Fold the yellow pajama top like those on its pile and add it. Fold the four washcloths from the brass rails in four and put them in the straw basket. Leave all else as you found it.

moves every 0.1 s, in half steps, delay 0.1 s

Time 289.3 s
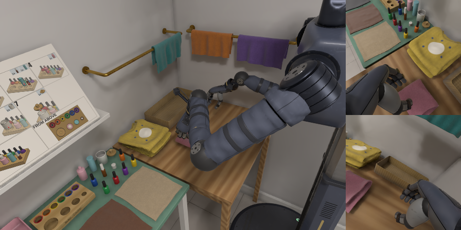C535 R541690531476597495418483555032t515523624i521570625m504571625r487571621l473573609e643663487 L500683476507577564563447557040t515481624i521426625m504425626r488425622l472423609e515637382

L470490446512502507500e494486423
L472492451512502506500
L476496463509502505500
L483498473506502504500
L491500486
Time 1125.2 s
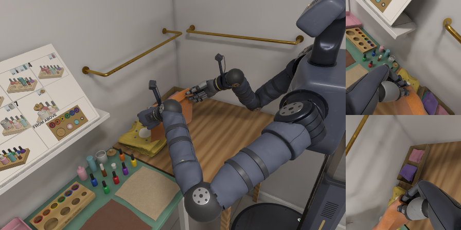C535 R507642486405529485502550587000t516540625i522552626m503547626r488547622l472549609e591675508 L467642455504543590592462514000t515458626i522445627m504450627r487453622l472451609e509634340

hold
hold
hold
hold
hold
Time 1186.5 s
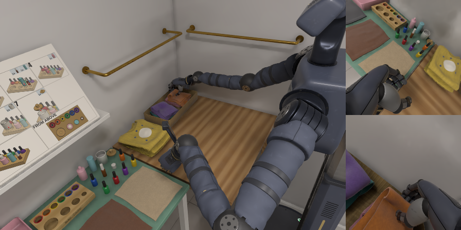C535 R487703594468592523420461545027t515528624i521569625m504569625r488567621l473569609e588658528 L486681429515563576580447528030t515476624i521430625m504430625r488431622l472428610e524638323

R498496501504500507500t500504499m500498500r500498500l500498500
R498496501504500510500t500499501
R498496501504500510500t499496501i500502501r500498500l500498500
R497494502505500508500
R497492502505500508500t500497501r500499500l500499500
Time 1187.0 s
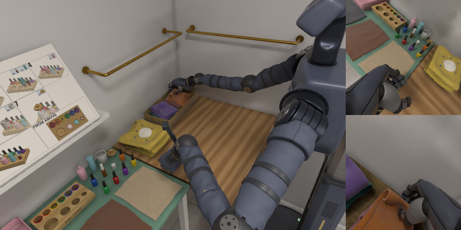C535 R487702595461588526423453543016t516535623i521566624m504566625r488564621l473566609e589660528 L486681429515563576580447528030t515476624i521430625m504430625r488431622l472428610e524638323

R498492501504500507500t500498501
R498490501503500505500t500498501
R498488501502500503500t500493501i500501501m500502501r500506500l500506500
R499488503502500503500i500501500
R499490503r500504500
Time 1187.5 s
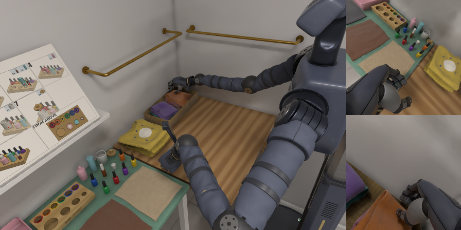C535 R486700595456585529425448541021t515531624i521568625m504566625r488563621l472565609e590661527 L486681429515563576580447528030t515476624i521430625m504430625r488431622l472428610e524638323

R498490501502500503500l500501500
R498490501
R500492500
hold
hold
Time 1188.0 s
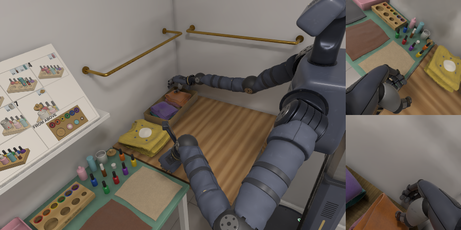C535 R485697596455584530427445541028t515525625i521568625m504568626r488569621l472571609e591661528 L486681429515563576580447528030t515476624i521430625m504430625r488431622l472428610e524638323

hold
R499492498
R499480498499502498500
R500470496497504495500
R501464490496506493500
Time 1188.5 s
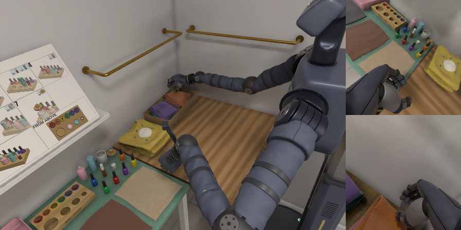C535 R485694595456584530427446542028t515525625i521568625m504568626r488569621l472571609e590662527 L486681429515563576580447528030t515476624i521430625m504430625r488431622l472428610e524638323

R501464483496508493500
R501468478495512492500
R499472468494516490500e485508476
R496472460494518490500e488506481
R494476454495516489500e489506483
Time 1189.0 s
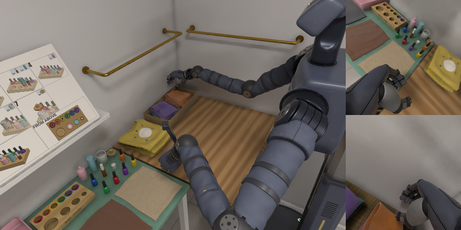C535 R486686590464588530427453551028t515525625i521568625m504568626r488569621l472571609e588664522 L486681429515563576580447528030t515476624i521430625m504430625r488431622l472428610e524638323

R495480451494516490500e489502486
R494486449494516490500e490500488
R496490453495516492500e490498492
R497494454495516492500e492498495
R497494454494514494500e493496497
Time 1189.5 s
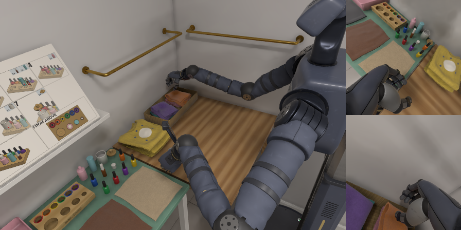C535 R485682578477593530432463564028t515525625i521568625m504568626r488569621l472571609e585665518 L486681429515563576580447528030t515476624i521430625m504430625r488431622l472428610e524638323

R497496454494514494500e493496497
R499498453494514494500e492494498
R498498452494514494500e490492499
R498498452494512494500e488488500
R498498456494512494500e488488500
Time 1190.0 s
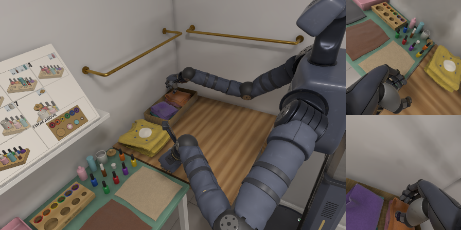C535 R485681565485595527440469574028t515525625i521568625m504568626r488569621l472571609e583664517 L486681429515563576580447528030t515476624i521430625m504430625r488431622l472428610e524638323

R502498461496512493500e487488501
R501500468497510495500e489492498
R499500477498506497500
hold
R501500497
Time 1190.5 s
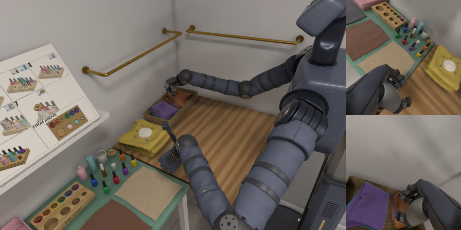C535 R485681555492596525446474580028t515525625i521568625m504568626r488569621l472571609e581661517 L486681429515563576580447528030t515476624i521430625m504430625r488431622l472428610e524638323

hold
R500500500
R502500499t500496500i500503501m500504500r500504500l500504500 Lt500505500i500495500m500495500r500495500l500495500
R506500491t500488500i500512501m500512500r500512500l501510500 L502498499t500513500i500487500m500487500r500488500l501488500
R515500483499502503500t500480500i500519500m500518500r500515501l501516500 Lt500521500i500480500m500480500r500483500l501483499
R524500475500502504500t500479500i500521500m500520500r500520500l500517499e525520506 L503498498t500519500i500481500m500481500r500483500l500484498
R532502468503502505500i500514499m500514499r500515500e534518516 L503498498t500512500r500486499l500491498
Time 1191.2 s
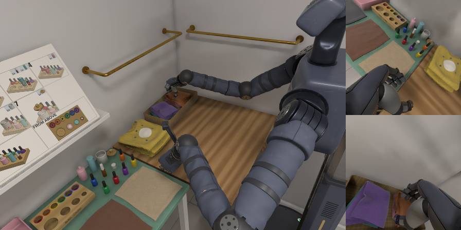C535 R486681554492596525446475580044t515518625i521577626m504577626r488577622l473579609e582663516 L486681429515563576580447528048t515485624i521421625m504421625r488422622l473419610e524638323

R536502460503504505500l500505498e537518517 L505496497l500495498
R540504455502504506500l500504499e536524505 L505496497l500497499
R541502453503502508500m500501500e536530496 L505498497
R541502453504502507500l500501500 L503498498
R541502453504504507500l500501500 L503498498
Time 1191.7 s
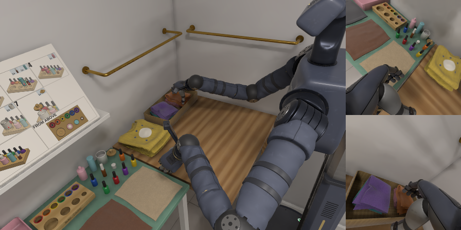C535 R496681543486595528451469581079t515500625i521594625m504594625r488595622l473595607e592669518 L487680428515563576580447528080t515501625i521406625m504405625r488405621l472404607e525636322

R542502454502504506500 L503498498
R542502454502504506500 L505498497
R542502454503504505500 L505496497
R541502453504502507500 L505496497
R541502453504502507500e530518488 L505498497
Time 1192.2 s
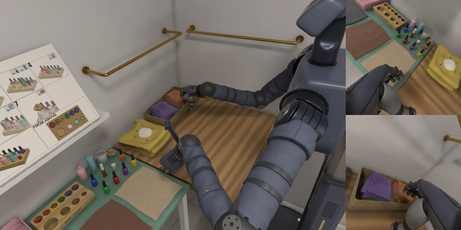C535 R506682532481593531455464582080t515500625i521594625m504594625r488595622l472596607e600677514 L488680427515563576580447528080t515501625i521406625m504405625r488405621l472404607e525636321

R542504454503504505500e529516489 L503498498
R542504454502504506500e526518486 L503498498
R541504453503504508500 L505498497
R539502454504502507500 L505498497
R537502458503502505500 L503496498
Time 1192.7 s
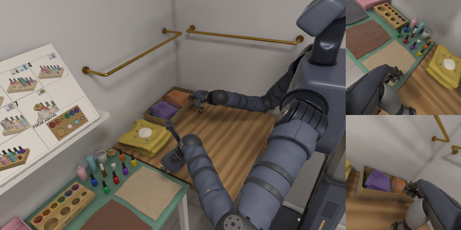C535 R518682518475590535461458582080t515500625i521594625m504594625r488595622l472596607e608682510 L489679427515563576580447528080t515501625i521406625m504405625r488405621l472404607e526634320

R533502463503502505500e522518472 L503496498
R526502470502502503500e519518467
R519502478501502502500e515514472 L502500499
R510500489e508506483 L502500499
hold
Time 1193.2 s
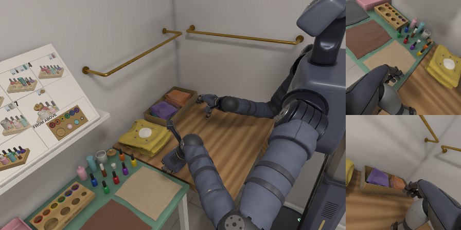C535 R526683509472588538464454581080t515500625i521594625m504594625r488595622l472596607e614687503 L490679426515563576580447528080t515501625i521406625m504405625r488405621l472404607e526634319

hold
hold
hold
hold
hold
